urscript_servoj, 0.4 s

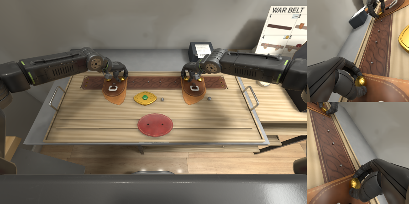R joints 84 45 -107 89 70 -33 23, 590 -171 31, 0 0 -100, 84 54 -1, 20, tips 13 23 104, 20 56 106, 5 55 105, -8 34 48, -18 34 44. L joints 79 44 -101 86 82 -35 3, 590 161 30, -1 0 -100, -74 67 1, 20, tips 13 -23 104, 20 -56 105, 5 -56 105, -8 -34 49, -18 -33 44. Torso joints 796. Base. Head 0 58. Camera 124 1 551, 53 0 -85, 0 -100 0
servoj([1.4575, 0.7854, -1.8732, 1.5610, 1.2297, -0.5738, 0.4035]) # right
rq_move(193) # right
set_thumb([0.013, 0.023, 0.104]) # right
set_index([0.020, 0.056, 0.106]) # right
set_middle([0.005, 0.055, 0.105]) # right
set_ring([-0.008, 0.034, 0.048]) # right
set_little([-0.018, 0.034, 0.044]) # right
servoj([1.3814, 0.7694, -1.7544, 1.4991, 1.4262, -0.6086, 0.0480]) # left
rq_move(191) # left
set_thumb([0.013, -0.023, 0.104]) # left
set_index([0.020, -0.056, 0.105]) # left
set_middle([0.005, -0.056, 0.105]) # left
set_ring([-0.008, -0.034, 0.049]) # left
set_little([-0.018, -0.033, 0.044]) # left
set_torso([0.796])
set_base([0.000, 0.000, 0.0000])
set_head([-0.0016, 1.0113])

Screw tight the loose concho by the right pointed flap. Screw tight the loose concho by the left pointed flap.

servoj([1.3926, 0.7575, -1.7893, 1.6624, 0.7807, -0.8763, 1.1498]) # right
rq_move(240) # right
set_thumb([0.015, 0.037, 0.100]) # right
set_index([0.018, 0.045, 0.103]) # right
set_middle([0.005, 0.049, 0.103]) # right
set_little([-0.018, 0.034, 0.043]) # right
servoj([1.2981, 0.7087, -1.6027, 1.2772, 1.9208, -0.8102, -0.8450]) # left
rq_move(239) # left
set_thumb([0.014, -0.037, 0.100]) # left
set_index([0.019, -0.049, 0.103]) # left
set_middle([0.005, -0.049, 0.103]) # left
set_ring([-0.009, -0.035, 0.047]) # left
set_little([-0.018, -0.035, 0.043]) # left
set_base([0.000, 0.000, -0.0003])
